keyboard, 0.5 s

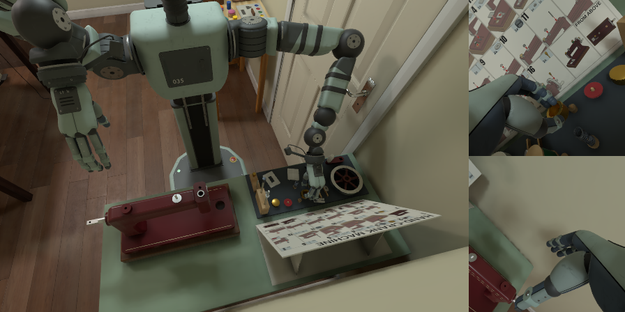R -246 370 262, 0 100 0, 24 0 -97, 81, tips 13 -10 103, 18 89 104, 3 90 105, -11 90 102. L 257 793 347, -12 98 -18, -25 14 96, 20, tips 14 -23 104, 19 -52 104, 6 -59 106, -8 -35 48. Base. Camera 849, 0 85 53, 100 0 0

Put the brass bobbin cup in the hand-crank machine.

L> a41 r89 s15 x16 thumb 0 -1 0 index 0 1 0 middle 0 1 -1 ring 0 -1 -1
